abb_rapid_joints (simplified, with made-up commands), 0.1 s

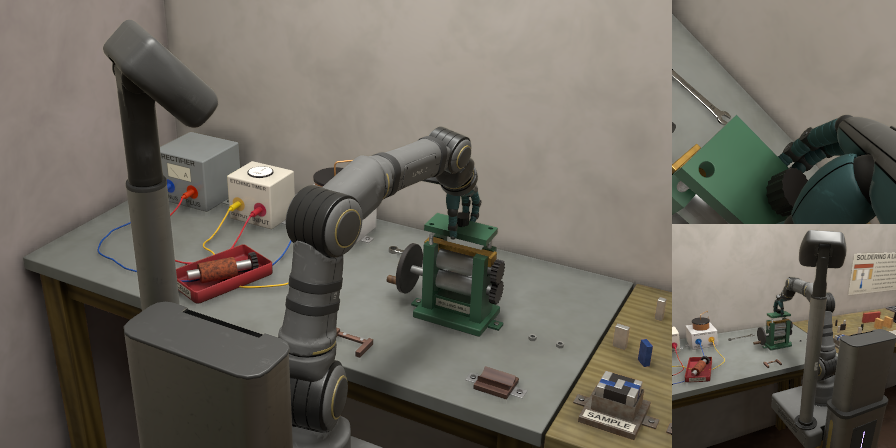R joints -10 6 -19 90 9 49 -11, 532 -34 192, -1 1 -100, 100 -1 -1, 52, tips 12 7 105, 18 71 105, 4 72 105. Torso joints 457. Base. Camera -874 -621 961, 76 46 -45, 51 -86 -1
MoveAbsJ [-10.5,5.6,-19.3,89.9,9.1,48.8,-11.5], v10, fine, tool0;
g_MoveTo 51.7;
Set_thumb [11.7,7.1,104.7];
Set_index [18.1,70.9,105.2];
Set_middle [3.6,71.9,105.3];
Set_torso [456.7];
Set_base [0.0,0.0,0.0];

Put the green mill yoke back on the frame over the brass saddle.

MoveAbsJ [-11.0,5.3,-19.1,91.4,7.8,46.9,-10.8], v60, fine, tool0;
g_MoveTo 36.7;
Set_thumb [13.3,34.9,99.7];
Set_index [16.8,51.6,102.3];
Set_middle [3.7,62.4,103.9];
Set_base [0.1,0.0,0.0];
